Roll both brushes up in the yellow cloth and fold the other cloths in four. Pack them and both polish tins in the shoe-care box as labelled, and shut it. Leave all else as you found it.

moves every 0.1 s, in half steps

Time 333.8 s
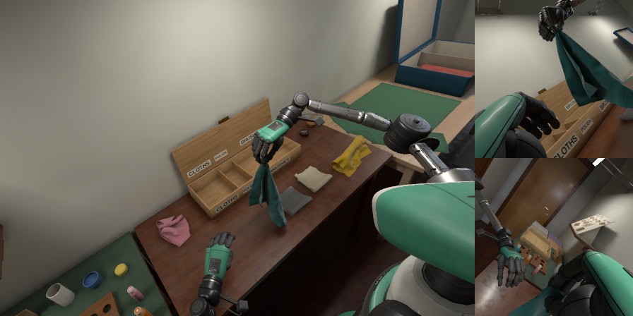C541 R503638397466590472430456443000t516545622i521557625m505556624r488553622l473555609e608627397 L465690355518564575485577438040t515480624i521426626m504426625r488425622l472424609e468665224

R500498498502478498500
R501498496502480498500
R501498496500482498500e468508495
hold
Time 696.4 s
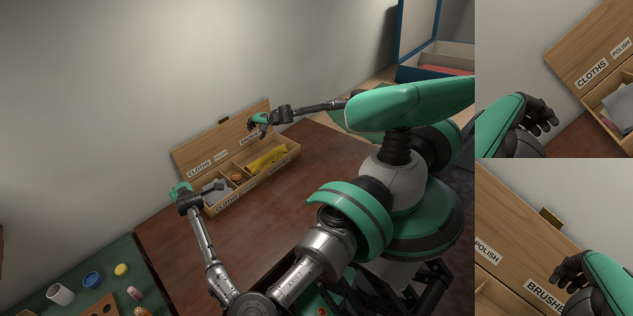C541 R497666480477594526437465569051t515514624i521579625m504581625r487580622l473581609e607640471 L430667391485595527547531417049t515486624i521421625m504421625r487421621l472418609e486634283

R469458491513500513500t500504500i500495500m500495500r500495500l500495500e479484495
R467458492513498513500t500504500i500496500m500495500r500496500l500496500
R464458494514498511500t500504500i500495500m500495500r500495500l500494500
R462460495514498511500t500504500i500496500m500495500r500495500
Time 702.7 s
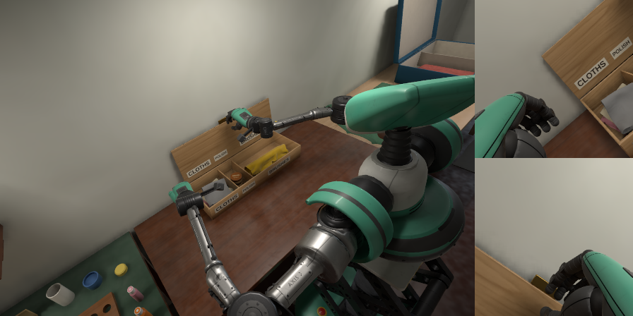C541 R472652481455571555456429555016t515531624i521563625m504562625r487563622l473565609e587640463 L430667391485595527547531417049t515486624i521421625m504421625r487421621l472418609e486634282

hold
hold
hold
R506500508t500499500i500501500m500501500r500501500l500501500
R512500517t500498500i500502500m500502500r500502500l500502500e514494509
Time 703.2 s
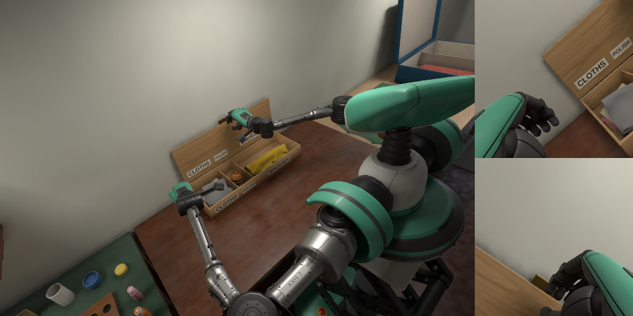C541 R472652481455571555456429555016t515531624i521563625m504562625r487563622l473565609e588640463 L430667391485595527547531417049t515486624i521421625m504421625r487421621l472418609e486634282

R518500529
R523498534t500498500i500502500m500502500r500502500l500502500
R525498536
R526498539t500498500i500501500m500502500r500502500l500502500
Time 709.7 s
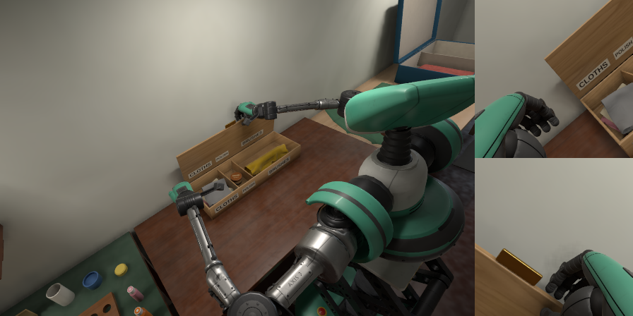C541 R482658496469587538445451568019t515530624i521564625m504563625r487564622l472566609e596637468 L430667391485595527547531417049t515486624i521421625m504421625r487421621l472418609e486634282

R500506498493500496500t501509498i500496498m500498499
R505506495t501500500i500499500m500499500
R508502494500500500500t500498500i500501500m500501500r500499500l500499500
R511502488504500501500t500496501i500501501m500501501r500499500l500500501e513498505
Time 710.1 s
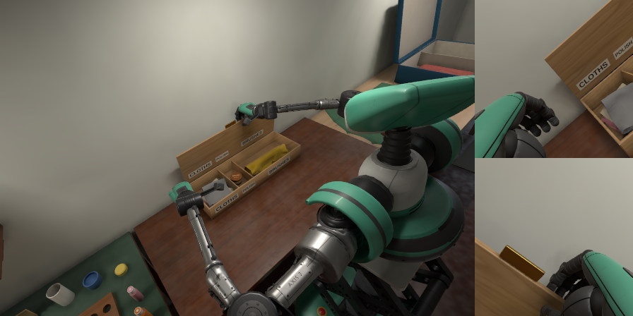C541 R483659495470588537445453568015t516532624i521563625m504562625r487563622l472565609e596638468 L430667391485595527547531417049t515486624i521421625m504421625r487421621l472418609e486634282

R514504483505500503500r501500500l500500501e517498508
R517504479505500505500r500501500l500501500
R517504477505500503500l500500499
R517504479503500503500
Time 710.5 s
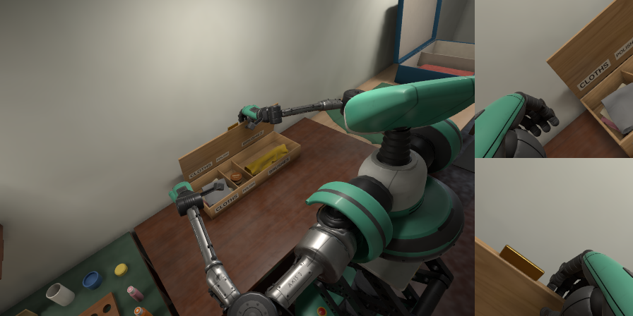C541 R486660491468586540446449567017t515530624i521563625m504563626r488564622l472566609e599638469 L430667391485595527547531417049t515486624i521421625m504421625r487421621l472418609e486634283

R517506479503500503500
R517510481505500503500r500499500
R517510481505500505500
R515512481505500505500
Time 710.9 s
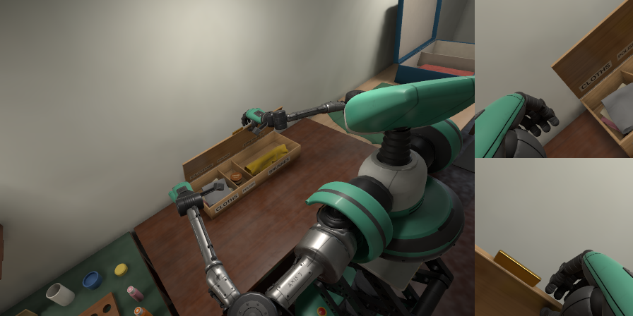C541 R489662487465583543448444565018t515530624i521563625m504563626r487563622l472566609e603640470 L430667391485595527547531417049t515486624i521421625m504421625r487421621l472418609e486634282

R515512481505500503500t500501500
R515512481505500503500
R517512481505500505500
R517514481507500506500e512506503
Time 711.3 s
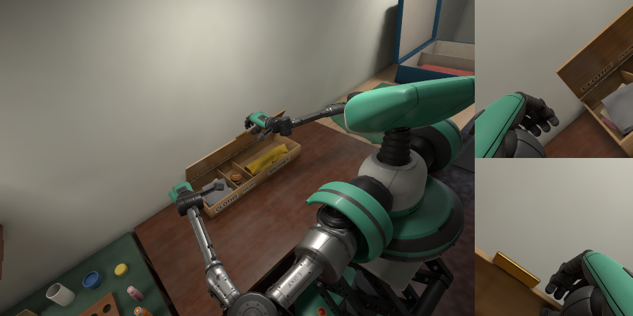C541 R492664483463581546449441563018t515530624i521563625m504563626r488563622l472566609e605642471 L430667391485595527547531417049t515486624i521421625m504421625r487421621l472418609e486634283

R514514483507500506500t500502500
R514514483507500504500
R514516483505500503500
R514516483505500505500t499502500
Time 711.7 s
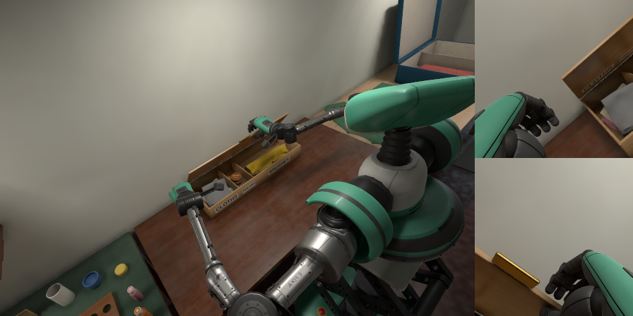C541 R495667479459577550452436559018t515530625i521563625m504563626r488563622l472566609e607644471 L430667391485595527547531417049t515486624i521421625m504421625r487421621l472418609e486634283

R514516485505500505500
R514518485505500503500t499502499
R514518485503500503500
R511516488503500503500
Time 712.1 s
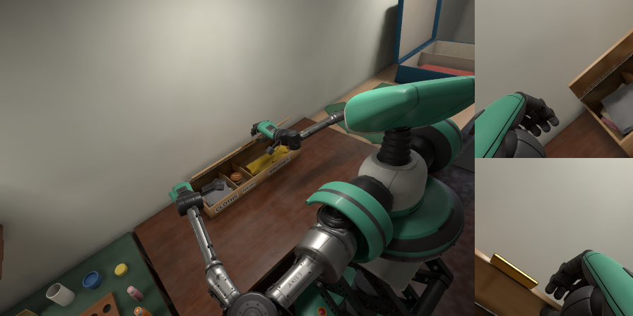C541 R498671476457574552454433557018t515530624i521563625m504563626r488563622l472566609e609647471 L430667391485595527547531417049t515486624i521421625m504421625r487421621l472418609e486634283

R508512492t500503499
R503506495
hold
hold
hold
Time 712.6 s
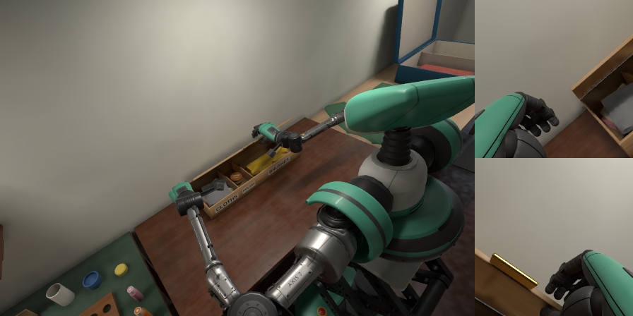C541 R499672475457573553454432557017t515530624i521563625m504563626r488563622l472566609e609648471 L430667391485595527547531417049t515486624i521421625m504421625r487421621l472418609e486634283

R499502496502500500500
R498506489i500501500r500501500
R496512483502500502500t500502500
R494512480502500502500m500501500l500501500e487504495
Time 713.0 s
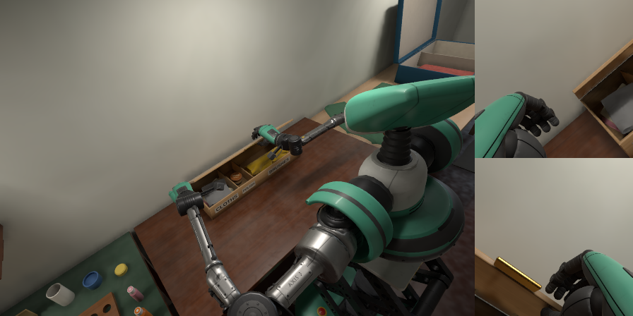C541 R498674473456572554454431556018t514530624i521563625m504563626r487564622l472566609e608649471 L430667391485595527547531417049t515486624i521421625m504421625r487421621l472418609e486634283

R495514478503500503500e485504494
R495514476503500503500t501502500i500501500r500501500
R495516476503500503500
R493514478503500503500t501501499i500501500m500501500r500501500l500501500
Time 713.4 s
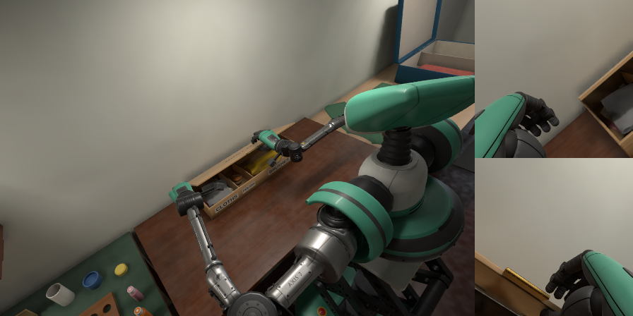C541 R497677468455570555456429554020t514529625i521564625m504564626r487565622l472566609e605651470 L430667391485595527547531417049t515486624i521421625m504421625r487421621l472418609e486634283

R493514476503500503500
R493514476503500503500t502502499i500501500r500501500l500501500
R493514476503500503500t502502499
R493516476503500503500i500501500m500501500r500501500l500501500
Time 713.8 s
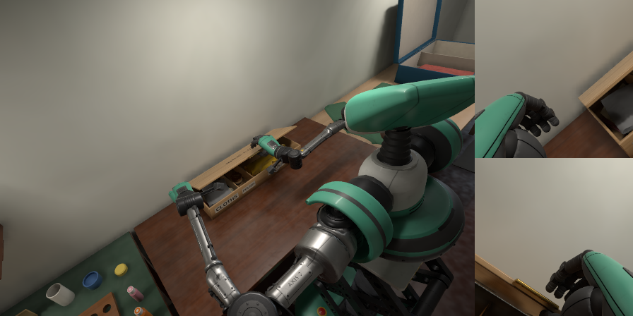C541 R496680464454568557457426553023t515527624i521565625m504565626r487566622l472567609e602654468 L430667391485595527547531417049t515486624i521421625m504421625r487421621l472418609e486634283

R495516476505500503500
R497514477505500503500r500501500
R499514479503500503500
R499516477503500503500i500501500l500501500e487506493
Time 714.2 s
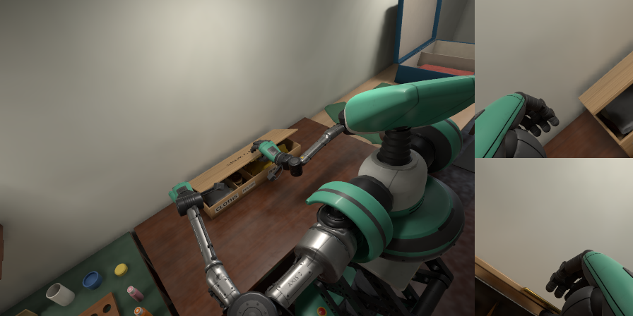C541 R495683459452565559459424550024t515527624i521566625m504566626r487567622l472568609e599656466 L430667391485595527547531417049t515486624i521421625m504421625r487421621l472418609e486634283

R501516480503500503500
R502514482503500503500
R504514482503500503500
R506514483m500501500
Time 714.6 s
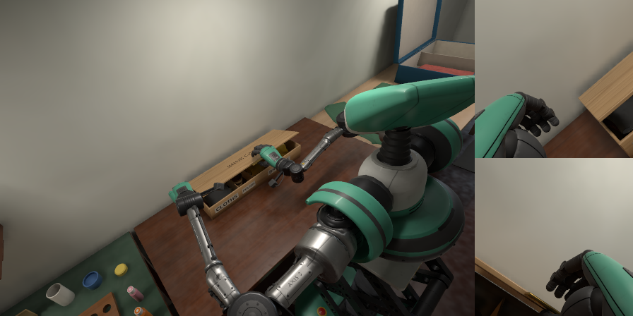C541 R495686455451562561461422548024t515527624i521567625m504566626r487567622l472569609e597658464 L430667391485595527547531417049t515486624i521421625m504421625r487421621l472418609e486634283

R507516485502500502500
R507516487502500502500
R507514487
R507512487502500500500
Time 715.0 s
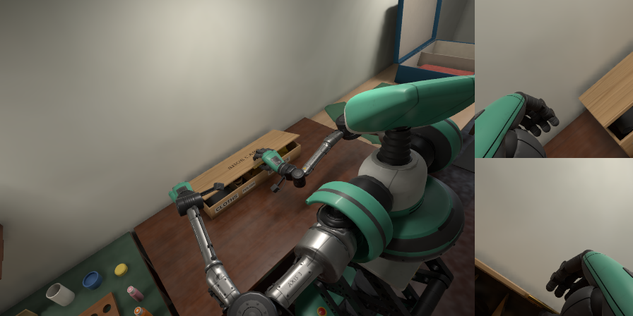C541 R497689453450561561462421547024t515527624i521567625m504567626r487567622l472569609e597661463 L430667391485595527547531417049t515486624i521421625m504421625r487421621l472418609e486634282

R505512489502500500500t501502500
R504508491
R503504495t500503500
hold
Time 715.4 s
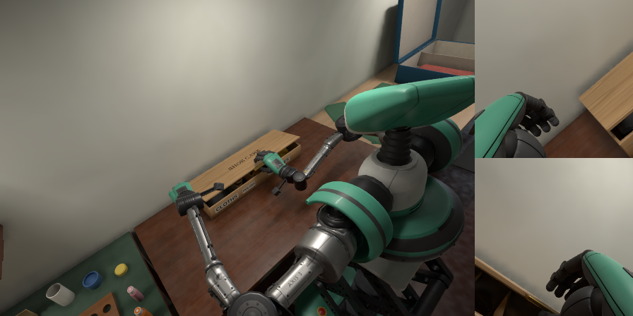C541 R497691452450560562462420547025t516527625i521567625m504567626r487567622l472569609e596662463 L430667391485595527547531417049t515486624i521421625m504421625r487421621l472418609e486634283

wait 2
R502502498
R503506497502500502500
R503512495e497500497
R503514495
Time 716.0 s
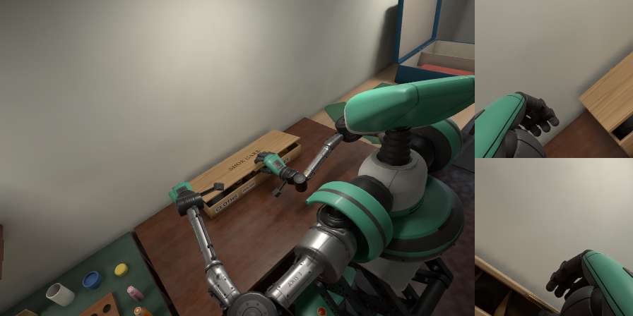C541 R498693451449559562463420546024t515527625i521567625m504567626r487567622l472569609e596663462 L430667391485595527547531417049t515486624i521421625m504421625r487421621l472418609e486634282

R505514495502500500500
R505516495t500503499
R503514497
R502512498
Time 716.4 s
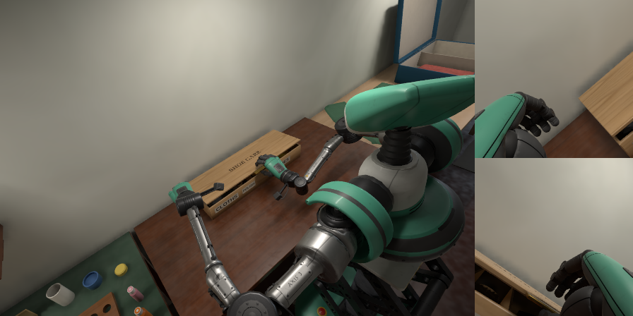C541 R498696450449559563463419545024t515527625i521567625m504567626r487567622l472569609e596664461 L430667391485595527547531417049t515486624i521421625m504421625r487421621l472418609e486634282

R502512498t499502499
R502512498
R502512498
R502512498
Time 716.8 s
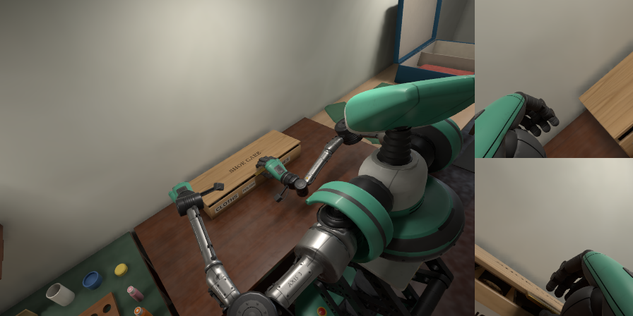C541 R499699450449559563463419545025t515527624i521567625m504567626r487567622l472569609e596665461 L430667391485595527547531417049t515486624i521421625m504421625r487421621l472418609e486634282

R500512498
R500510498
R500510498
R502510498
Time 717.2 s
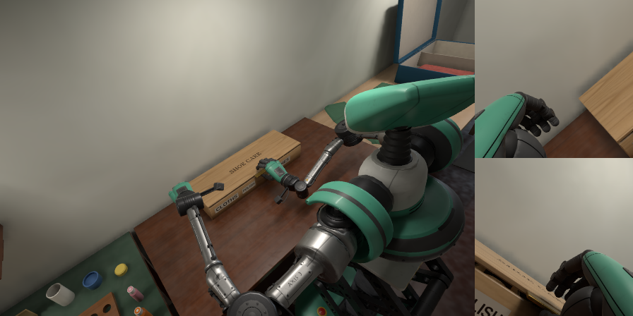C541 R499701450449559563463419545025t515527624i521567625m504567626r487567622l472569609e596667460 L430667391485595527547531417049t515486624i521421625m504421625r487421621l472418609e486634282

R502510498
R502510498t500503500
R500510498e496500499
R500508500
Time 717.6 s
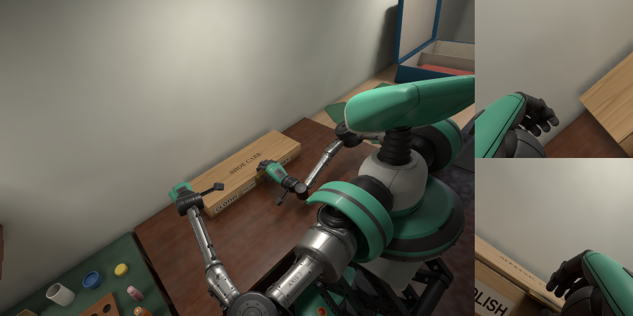C541 R499703450449559563463419545023t515528624i521567625m504567626r487567622l472569609e596668459 L430667391485595527547531417049t515486624i521421625m504421625r487421621l472418609e486634283

R500506500t500499500
R502506500t500498500
hold
Rt500498500
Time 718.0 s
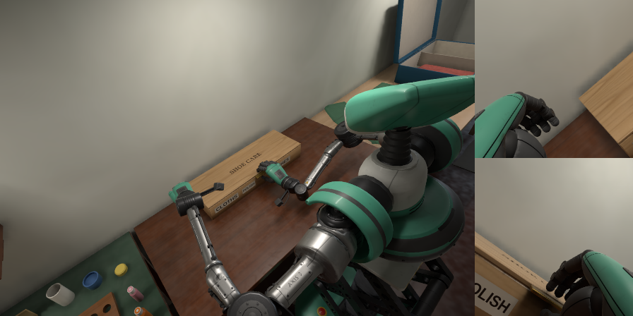C541 R499705450449559563463419545024t515527624i521567625m504567626r487567622l472569609e595668459 L430667391485595527547531417049t515486624i521421625m504421625r487421621l472418609e486634282

R500500500
hold
Rt501498500i500502500m500502499r500503500l500502500 Lt500501500i500498500m500498500r500498500l500499500
R503498497 L502500498
R508498492t500497500i500503500m500503500r500503500l500503500 L505500495t500502500i500498500m500498500r500498500l500498500
R513498487t500496500i500504500m500504500r500504500l500504500 L506500491t500502500i500498500m500498500r500498500l500498500
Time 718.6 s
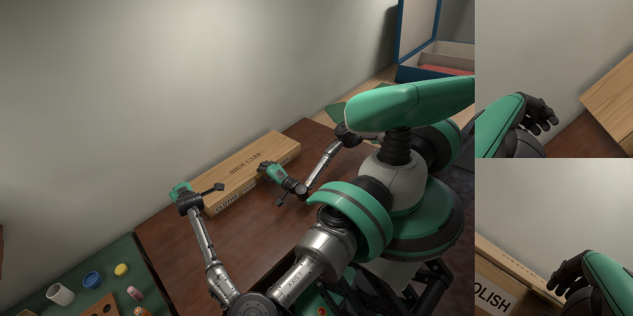C541 R500705449449559563463419545028t515525624i521569625m504569625r487570622l472571609e596668459 L431667390485595527547531417052t515486624i521419625m504419625r487419621l472417609e487634282

R516498483498500500500i500503500r500503500 L508498492t500503500i500498500r500498500l500497500
R516496483t500494500i500506500m500506500r500505500l500506500 L508498492502498500500t500503500i500497500m500497500r500497500l500497500
R514496483498500498500t500497500i500502500m500502500r500502500l500503500 L509498490
R514494483498500498500t500494500i500506500m500506500r500506500l500506500 L509500488t500503500i500497500m500497500r500497500l501498500
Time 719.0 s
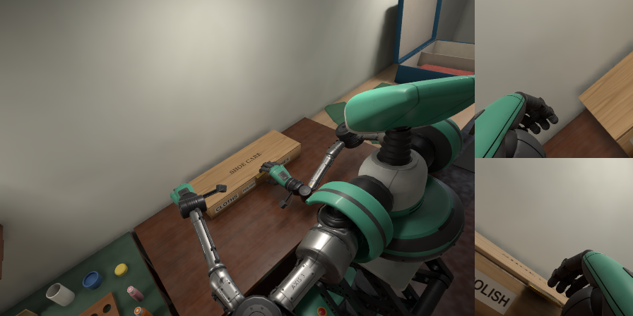C541 R503704446449560562462420546039t515520624i521574625m504574625r487574622l472577609e597669459 L432667388484595527547532418058t515490624i521417625m504416625r487416621l472414609e488633280

R514492483497498497500t500498500i500502500m500502500r500503500l500502500e501494504 L509500488500498500500
R514490483495496497500t500493500i500507500m500507500r500507500l501505500e505490507 L509500488t500504500i500496500m500496500r500496500l501497500
R514488485495494495500t500498500i500502500m500502500r500502500l500502500 L511498488500498500500t500502500i500498500m500498500r500498500l500498500
R514484485495494495500t500493500i500507500m500507500r500506500l501504500 L511498488t500505500i500495500m500495500r500495500l500496499e514506485
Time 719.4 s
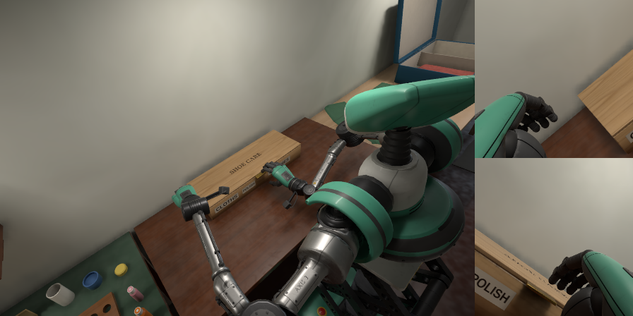C541 R506703442449563559459422548050t515514624i521579625m504580625r487580622l473581609e598668461 L434667386484595527548532418065t515493624i521413625m503413625r487412621l473410609e491632278

R514482485493492494500t500498500i500502500m500502500r500502500l500502500 L511500486502498500500t500502500i500498500m501498500r500498500l500498500e516504485
R514482483491492494500t500493500i500507500m500507500r500507500l500508500 L511500486502498500500t501506500i500495500m501495500r500495500l500496498
R516480483493492494500t500498500i500501500m500501500r500502500l500503500 L511500486t501503500i500498500m500498500r500498500l500498499
R516482483493492494500t500493500i500506500m500506500r500507500l500506500 L511498488500498500500t500506500i500495500m500494500r500495500l500495498
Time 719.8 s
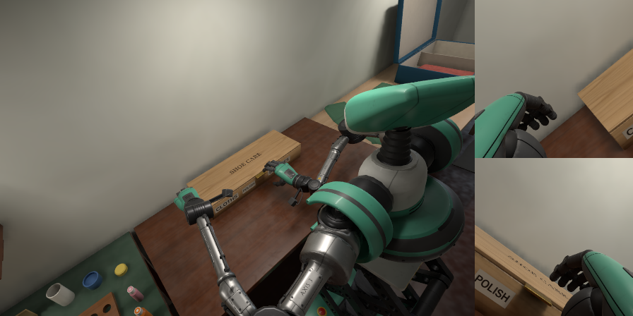C541 R508700439449567554454426549059t515510624i521584626m504584625r487585622l473587609e601666463 L436668383483595528549533419073t515497624i521409625m504409625r487409621l473408608e494632275

R514482485495492495500t500498500i500502500m500502500r500502500l500501500 L511498486t500502500i500498500m500498500r500498500l500498499
R514484485495492493500t500493500i500507500m500507500r500507500l500503499 L511498486500498500500t500505500i500494500m500494500r500494500l500496498
R515482481494492492500t500498500i500502500m500502500r500501500l500501500e508484510 L511500486502498500500t500502500i500497500m500498500r500497500l500499500
R517482481494492492500t500493500i500507500m500506500r500506500l500506498 L509500486t500505500i500495500m500495500r500495500l500498499
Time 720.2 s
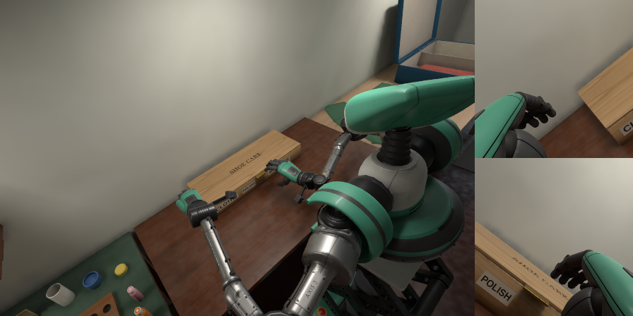C541 R512696435450572547447431549071t515504624i521590626m504590625r487591622l473590609e603663465 L439667381483594528550533420084t515502624i522403625m504404625r487403622l472403606e497632273

R517482481494492492500t500498500i500502500m500502500r500502500l500502500 L511500488500498500500t500503500i499498500r500498500l500499500
R515482479494492492500t500493500i500507500m500507500r500507500l500506497 L511498488500496500500t500505500i499496500m500495500r500495500l500496498
R515482479493492494500t500498500i500502500m500503500r500502499l500502499 L511498488t500503500m500497500r500497500l499495498
R515482481495492495500t501493500i500507500m500507500r500507499l499507497 L509500488t500504500i500496500m500496500r500496500l499495497
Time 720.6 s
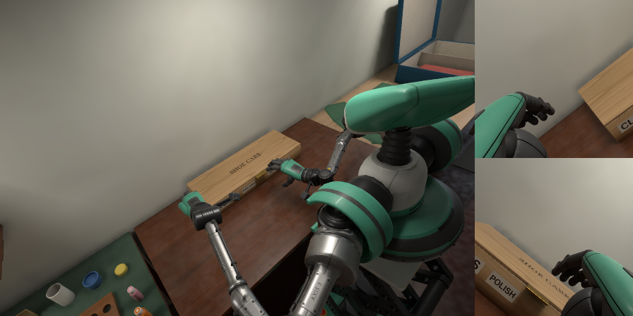C541 R514693431451576542441436549080t514499624i521595626m504595625r487595622l473595607e605661466 L441667378482594528552534421093t515507624i521399625m504400625r487399622l472401605e500631270

R515484481495494493500t501497500i500502500m500502500r500503500l500503499 L509500490r500497500
R514484483495494493500t500493499i500506499m500507500r500507500l500506497 L508500492500498500500t500503499i500498499m500496500r500496500l500497498
R514486485495494493500t500497500i500502500m500503500r500503500l500502499e503486505 L506500491
R511488488495494495500t500493499i500506499m500508500r500506500l500505497 L506500493t500503500i500496499m500497500r501498500l500498499
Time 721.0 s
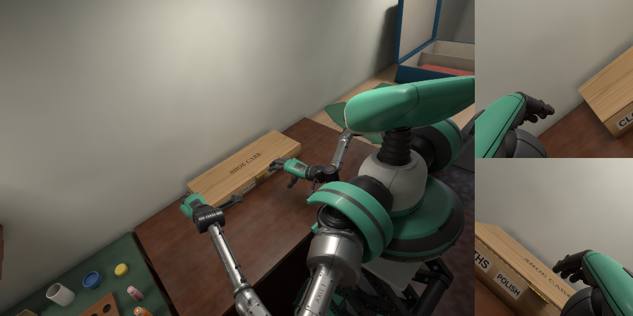C541 R518689427453580536436441548094t515492624i521602625m504601625r487602622l472601604e606660467 L442667376481594528553534422096t515511623i521399626m504395626r487394622l472397603e503630269

R509490490497496497500i500504499m500505500r500505500 L506498493
R504494493498498498500
hold
Rl499502499 L500500500l500501501
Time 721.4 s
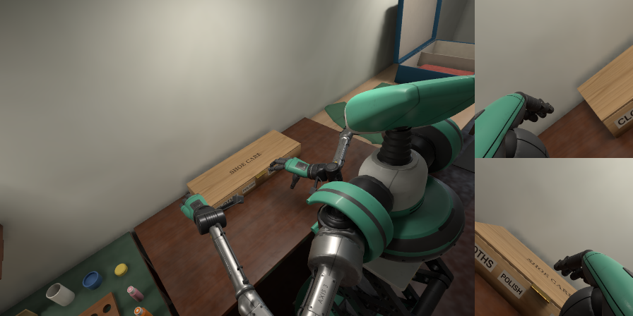C541 R519688425454582534433443548096t515488623i521605624m504606625r487607622l473603603e606659468 L443667375481594528553534422096t515512623i521396625m504394626r488393622l472395602e504630268

hold
Ll501500500
hold
Ll500499500
hold
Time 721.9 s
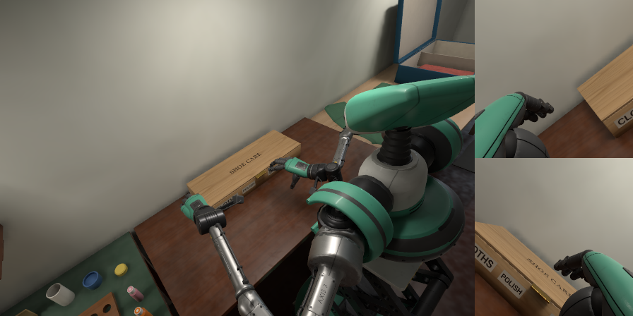C541 R519688425454582534434443548096t515488623i521605624m504606625r487607622l472605602e606659468 L443667375481594528553534422096t515512623i521396625m504394626r488393622l473396603e504630268

hold
hold
hold
hold
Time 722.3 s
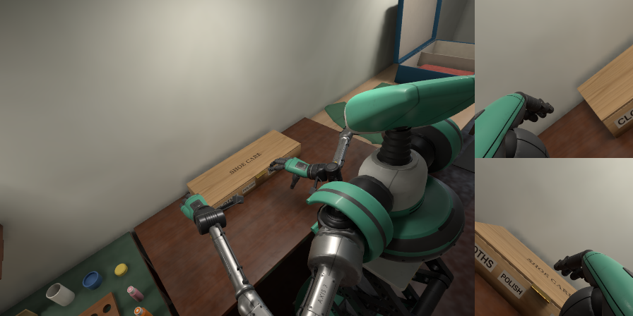C541 R519688425454582534434443548096t515488623i521605624m504606625r487607622l472605602e606659468 L443667375482594528553534422096t515512623i521396625m504394626r488393622l472396602e504630268

hold
hold
hold
hold
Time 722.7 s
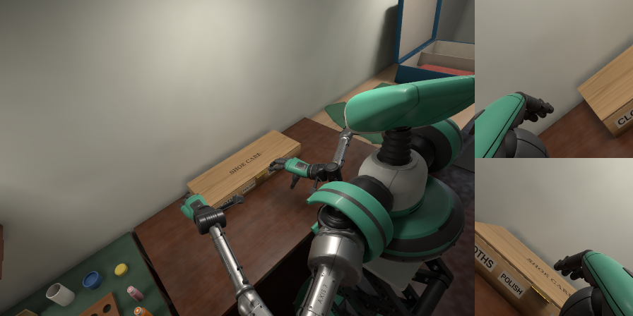C541 R519688425454582534434443548096t515488623i521605624m504606625r487607622l472605602e606659468 L443667375482594528553534422096t515512623i521396625m504394626r488393622l472396602e504630268

done
